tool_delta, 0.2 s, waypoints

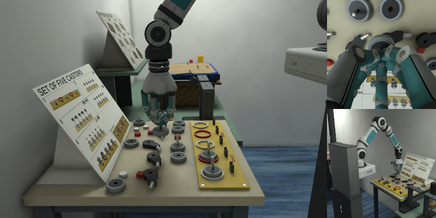R -19 275 737, -1 100 -1, -84 -1 -55, 3, tips 0 -9 145, 9 -3 145, 6 8 146, -6 8 145, -9 -3 146. Base. Camera 399, -1 31 95, 100 4 0

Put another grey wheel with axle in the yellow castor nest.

R512449508501500500497t500508495i488504493m492490493r507490493l512504493 B500500500
